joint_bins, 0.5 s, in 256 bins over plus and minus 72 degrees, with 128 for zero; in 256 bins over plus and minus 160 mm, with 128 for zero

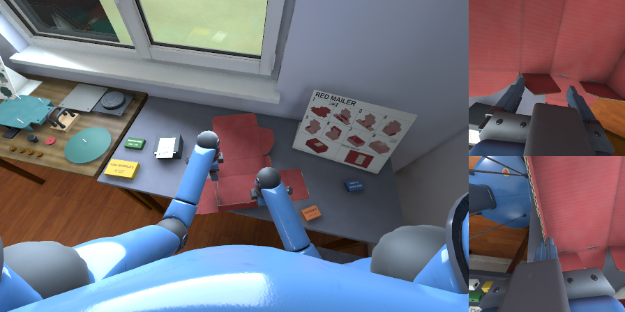R joints -19 -11 114 1 -103 -76, 346 -119 69, -1 1 -100, 100 9 -1, 2. L joints -19 13 89 0 -101 -66, 496 72 84, 2 0 -100, -100 -9 -2, 85. Torso joints 717. Base. Head -2 59. Camera 95 -2 867, 51 -2 -86, -4 -100 0

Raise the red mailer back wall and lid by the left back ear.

128 128 128 128 128 128 1 123 116 146 128 122 133 227 128 128 128 128 128 128
